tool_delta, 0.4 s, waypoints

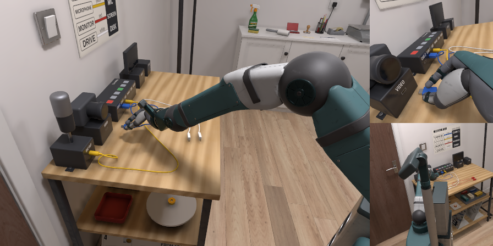R -172 456 668, -81 58 4, 6 2 100, 2, tips 10 35 123, 16 59 126, 7 45 63. Base. Camera 525, 3 55 83, 100 -5 0

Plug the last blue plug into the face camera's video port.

R465453484503488487498t501508498i502489496m500500500 B500500500
